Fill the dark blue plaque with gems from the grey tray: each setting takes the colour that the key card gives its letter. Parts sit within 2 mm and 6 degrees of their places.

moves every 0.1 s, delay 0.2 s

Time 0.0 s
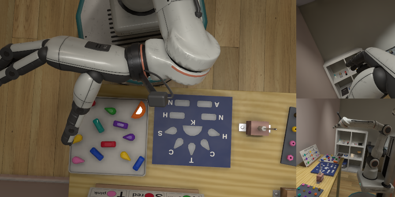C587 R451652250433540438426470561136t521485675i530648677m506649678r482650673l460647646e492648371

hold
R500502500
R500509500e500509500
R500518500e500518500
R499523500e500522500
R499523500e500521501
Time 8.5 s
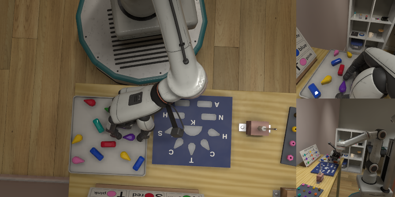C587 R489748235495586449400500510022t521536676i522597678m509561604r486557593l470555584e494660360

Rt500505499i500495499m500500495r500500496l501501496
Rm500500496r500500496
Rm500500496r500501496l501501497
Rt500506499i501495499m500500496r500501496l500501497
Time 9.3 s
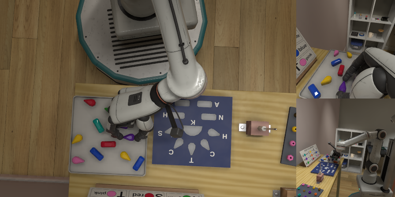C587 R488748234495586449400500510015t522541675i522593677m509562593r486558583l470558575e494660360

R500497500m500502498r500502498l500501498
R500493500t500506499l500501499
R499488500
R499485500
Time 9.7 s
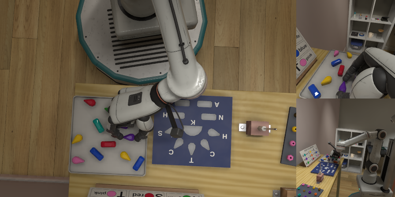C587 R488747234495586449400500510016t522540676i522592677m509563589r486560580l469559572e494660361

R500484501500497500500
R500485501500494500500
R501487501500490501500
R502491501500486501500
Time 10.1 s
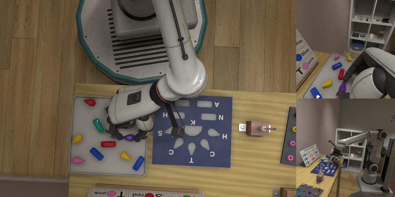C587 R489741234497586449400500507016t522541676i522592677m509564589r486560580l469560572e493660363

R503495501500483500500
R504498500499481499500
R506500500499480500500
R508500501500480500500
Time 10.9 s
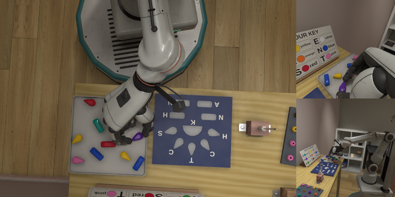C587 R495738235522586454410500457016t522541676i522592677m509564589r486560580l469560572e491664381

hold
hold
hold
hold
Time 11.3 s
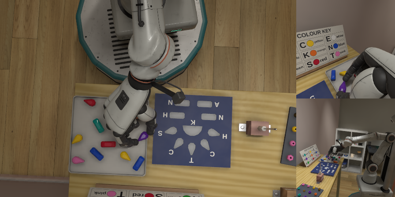C587 R498738235529586458418500443016t522541676i522592677m509564589r486560580l469560572e493666385

R500500498 B499500500
R500500496 B497500500
R501500494 B494500500
R501499492 B491500500
R501499490 B489500500
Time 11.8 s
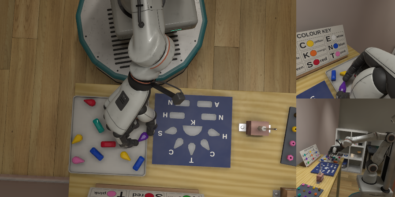C587 R498738234529586458417500444016t522541676i522592677m509564589r486560580l469560572e493665385

R502499489 B488500500
R502500487 B487500500
R502499485 B485500500
R502499486 B485500500
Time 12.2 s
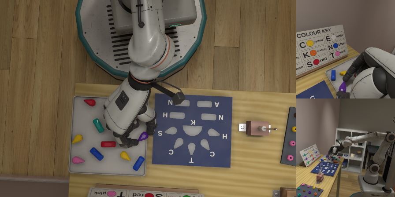C587 R498738234529586458417500444016t522541676i522592677m509564589r486560580l469560572e493664384

R502499486 B484500500
R502500486 B485500500
R502500487 B485500500
R501499487 B487500500
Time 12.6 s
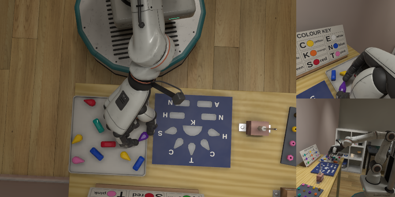C587 R498738235529586458417501444016t522541676i522592677m509564589r486560580l469560572e493662384

R501499488 B488500500
R501500490 B490500500
R501500493 B491500500
R501499495 B493500500
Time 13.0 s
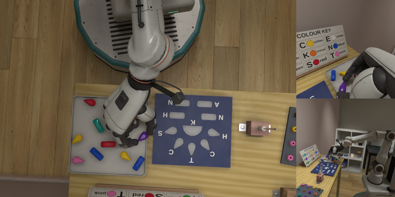C587 R498738235529586458417500444016t522541676i522592677m509564589r486560580l469560572e492661384

R500500497
R500500498
hold
hold
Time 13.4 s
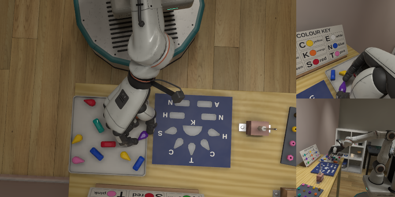C587 R498738235529586458417500444016t522541676i522592677m509564589r486560580l469560572e492661384

hold
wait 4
R500500500500497500500
R501500500500493500500
R502500500500488500500
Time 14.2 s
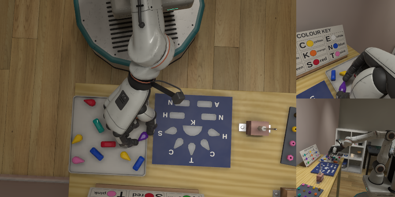C587 R498738235529586458417500444016t522541676i522592677m509564589r486560580l469560572e492661384

R504499500500484500500
R505499499500483500500
R506499499500484500500
R508500499500484500500
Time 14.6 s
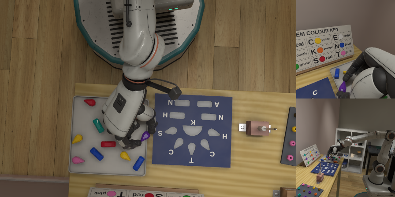C587 R500738235536586464428500431016t522541676i522592677m509564589r486560580l469560572e493661385

R509500499500483500500
R511499499500483500500
R514499499500482499500
R517499499500481499500
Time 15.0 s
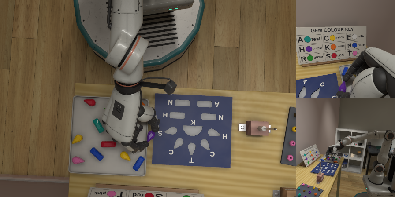C587 R504739235543586474447500415016t522541676i522592677m509564589r486560580l469560572e494660382

R519499499500480499500
R521500499500480499500
R522500499500480499500
R522499499500480499500
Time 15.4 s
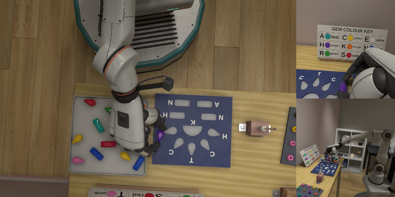C587 R511738235549586487473501404016t522541676i522592677m509564589r486560580l469560572e494660376

R523499499500480499500
R524499500500480499500
R525500500500480499500
R524500500501481499500
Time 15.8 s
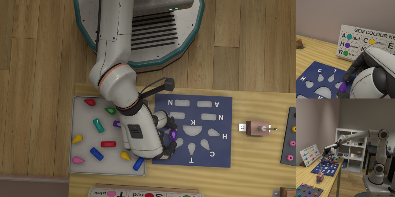C587 R521738235550586502502500400016t522541676i522592677m509564589r486560580l469560572e493660367

R524500499501480499500
R524499499501480499500
R523500500501481499500
R523500500500481499500
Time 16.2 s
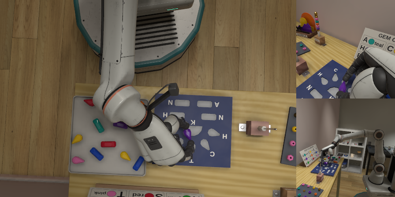C587 R531738235547587516532501405016t522541676i522592677m509564589r486560580l469560572e492662355

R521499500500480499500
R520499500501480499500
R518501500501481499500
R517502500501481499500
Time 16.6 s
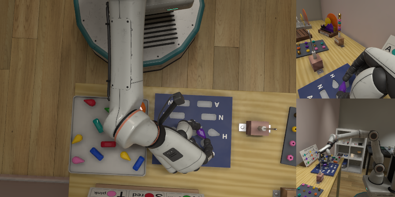C587 R541738235541587529558501418016t522541676i522592677m509564589r486560580l469560572e493666343

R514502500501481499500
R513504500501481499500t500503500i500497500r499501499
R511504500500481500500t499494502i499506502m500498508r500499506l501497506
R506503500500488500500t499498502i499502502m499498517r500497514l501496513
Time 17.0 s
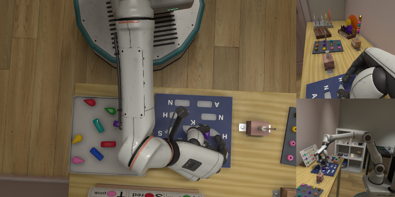C587 R548739235530586541579501439008t522546675i522587676m509564589r486560580l469560572e495672329

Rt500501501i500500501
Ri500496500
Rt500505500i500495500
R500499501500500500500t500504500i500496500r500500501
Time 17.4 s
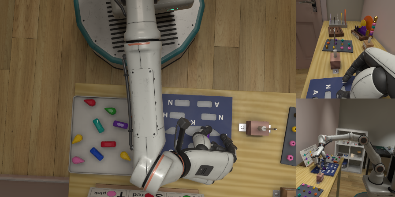C587 R550741235522586545589501455010t521544677i522590678m509561603r486557592l469556583e497678320

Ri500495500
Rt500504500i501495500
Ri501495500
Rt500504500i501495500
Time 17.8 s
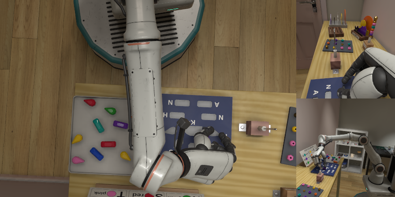C587 R550741236522586546589501454002t522549676i522585678m509562606r486557594l469556585e497678320

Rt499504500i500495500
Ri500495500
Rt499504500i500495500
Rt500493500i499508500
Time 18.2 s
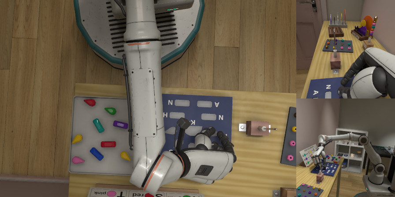C587 R550741236522586546589501454000t522554676i523579678m508562606r486557594l469556585e497678320

Rt500487500i498514499
Rt501482500i498523501
Rt500486500i499515500
hold
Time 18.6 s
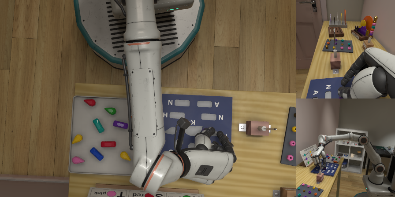C587 R550741236522586546589501454001t521550677i522582678m508562606r486557594l469556585e497678320

Rt500496500
hold
hold
R499497501
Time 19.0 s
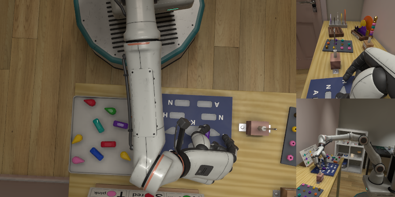C587 R550741236522586546589501454022t521536677i522596678m509562606r486557594l469556585e497678320

R499493501
R499486501
R500480501
R500477500t500498500i499502500
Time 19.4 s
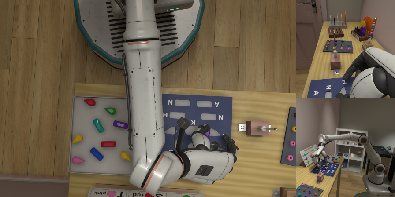C587 R550739236523586546589501454023t521535677i522597678m509562606r486557594l469556585e497678321

R500475501
R494478499t500499500
R484484495i500501500
R477491491
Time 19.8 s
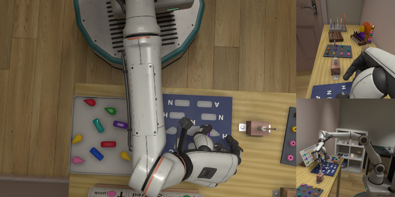C587 R550729236522586545589501454025t521534677i521598678m509562606r486557594l469556585e497678321

R475496491
R481499494i500501500
R491500498
hold
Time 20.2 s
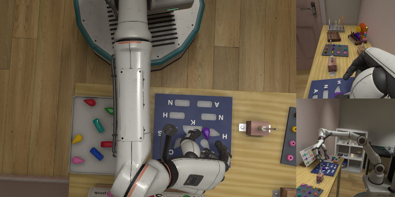C587 R541726232523586545589501454025t521534677i522598678m509562606r486557594l469556585e494680318

R500499501
hold
R500499501500501500500t500498500i499502500
R500499501500504500500
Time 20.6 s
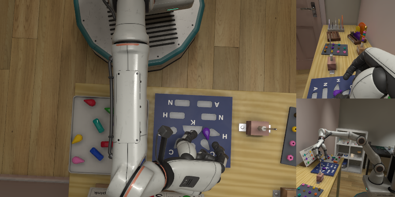C587 R540726231523586546589501454025t521534677i522599678m509562606r486557594l469556585e493681317

R500499502500509500500
R499499503500513500500
R500499504500516499500
R501499505499519499500
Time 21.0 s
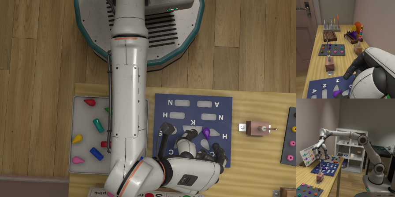C587 R540726232527586544585501447028t521532677i521601678m509562606r486557594l469556585e493678320

R501501506499520499500
R502503506499520499500
R502508506500520500500
R502511506500520500500
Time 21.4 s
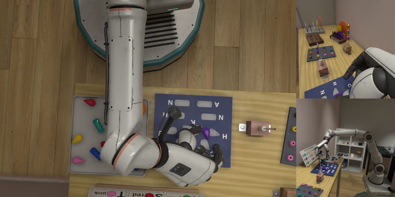C587 R541726233539585535567500426028t521532677i521601678m509562606r486557594l469556585e492670333

R502515507499519500500
R503518507499519499500
R503517506499519499500
R502517505499518500500
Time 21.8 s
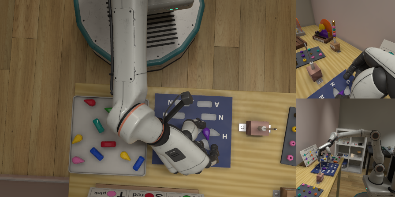C587 R543732234548585523543501410028t521532677i521601678m509562606r486557594l469556585e493664348

R501513505499515500500
R501509504499510500500
R500505502499506501500
hold
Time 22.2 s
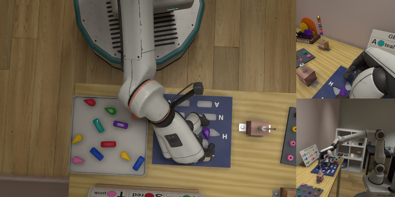C587 R544739235553584511519500402028t521532677i521601678m509562606r486557594l469556585e494661359

R500499501500500500500
R499499501
hold
hold
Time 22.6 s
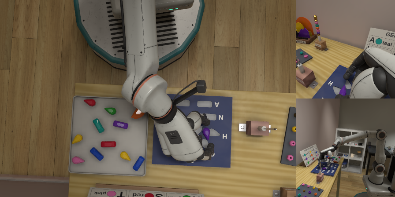C587 R544740235553584509516500401028t521532677i521601678m509562606r486557594l469556585e494661362

hold
hold
R500498501
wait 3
R499502501t500502500i500498500
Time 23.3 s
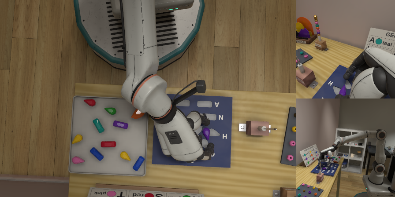C587 R544740235553584509516500401028t521532677i521601678m509562606r486557594l469556585e494661362

R499505501t501506499i501494499m500500498r500500498l501500498
R499507501t500501500i500498500m500500499r500499500l501500500
R499508501500499500500t500504499i500496499m500500499r500500499l501500499
R499508501t500500501i499500500m500500501r500500501l500500501
R499507501t500501500i500498500l500500499
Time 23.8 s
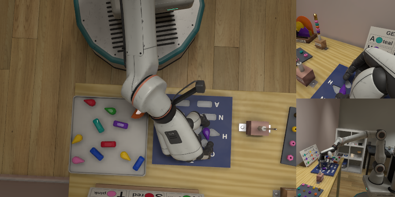C587 R544742236553584509516500401022t522536676i522597678m509562604r486557593l470556584e494661361

R499505501t500504499i500495499m500500497r500501497l500500498
R499503501t500499500i500501500m500500501r500500501l501500500
Rr500500501l500500501
Ri499503501
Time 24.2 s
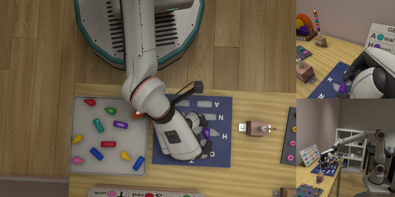C587 R544745236553584509517500401020t521537676i522596678m509562604r486557593l470556583e494661360

Rt500501500i499499500l500500501
Rt500505500i499496500
Ri500495500
Rt500504500i500495500
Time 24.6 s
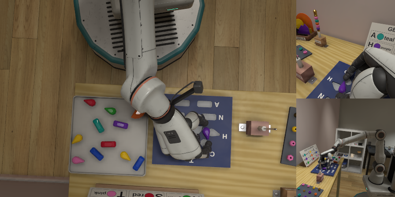C587 R544745236553584509517500401022t521536676i521597678m509561605r486557594l469556585e494661360

Rt500503500i500495500
Rt500499500i500498500
Rt500504499i500495499m500500498r500500498l501500499
Rt500508498i501492498m500499495r500500496l501500496
Rt501508498r500500496
Rt501509498i501492498m500500495r500500496l501501496
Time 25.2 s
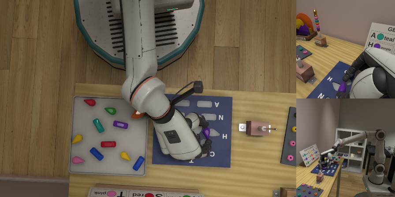C587 R544745236553584509517500401016t521540677i521593678m509561605r486557594l470556585e494661360

Rm500500495r500500496l501501496
Ri501492498r500500496
Rt501509498m500500496r500501496l500501497
Ri501491498m500500496r500501496l500501497
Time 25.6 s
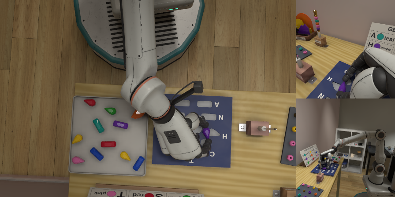C587 R544745236553584509517500401014t521541676i522592678m509561599r486557588l470556579e494661360

R500496501m500500496r499501496l500501497
R500493501m500500496r499501496l500501497
R500488500
R500485500m500502498r500502498l500501498
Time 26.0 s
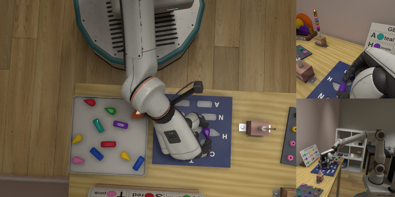C587 R544745236553584509517500401014t521541676i522592678m509561593r486558583l470558575e494661360

R500483500500497500500
R500484500500494500500
R501487499500490500500m500501499r499502499
R503491499500486500500
